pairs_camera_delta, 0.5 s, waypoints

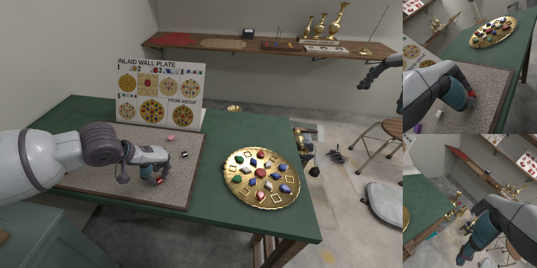R 552 -118 568, 0 74 67, -11 -67 74, 119, tips 21 -13 152, 30 130 154, 6 130 155. L -150 152 641, -3 75 66, -73 43 -53, 6, tips 22 -40 153, 23 -78 155, 8 -55 93. Base. Camera 1434, 0 -74 -67

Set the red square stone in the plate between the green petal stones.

R: position x=+0 y=+0 z=+0 thumb thumb_x=+0 thumb_y=+0 thumb_z=+0 | L: position x=+0 y=-16 z=-15 grip=-6 thumb thumb_x=+1 thumb_y=-11 thumb_z=-3 index index_x=+2 index_y=+11 index_z=-3 middle middle_x=+0 middle_y=+0 middle_z=-6
